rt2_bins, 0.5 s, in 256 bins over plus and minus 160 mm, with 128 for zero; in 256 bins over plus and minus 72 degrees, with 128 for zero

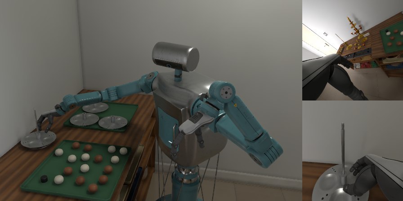R 709 -447 75, 49 31 -81, 54 -84 1, 40, tips 15 19 124, 22 75 125, 4 74 125. L 358 440 344, 0 0 -100, -100 0 0, 96, tips 15 12 123, 21 -106 124, 4 -106 125. Base. Camera 856 1058 841, -46 -80 -38, -87 49 2

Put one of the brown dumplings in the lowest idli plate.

0 94 203 137 121 138 152 135 128 127 128 128 130 128 128 130 128 128 128 128 128 128 128 0 128 128 128 128 128 128 128 128 128 128 128 128
